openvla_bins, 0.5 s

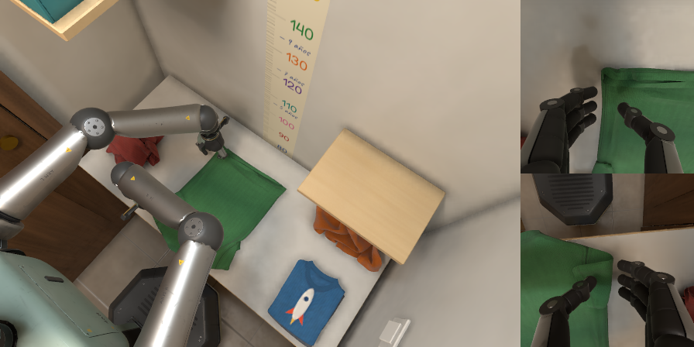R -361 112 1152, -4 33 94, -79 -59 17, 30, tips 0 -25 145, 23 24 147, 0 23 146, -23 24 147. L -169 -81 1231, -3 34 94, 78 60 -19, 30, tips 0 25 145, 23 -23 147, 0 -23 147, -23 -23 147. Base. Camera 1176, 1 -35 -94

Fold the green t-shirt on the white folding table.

125 133 147 128 128 128 60 128 128 128 128 128 128 128 128 128 128 128 128 131 128 148 127 128 128 57 128 128 128 128 129 128 128 128 128 128 128 128 128 128 128
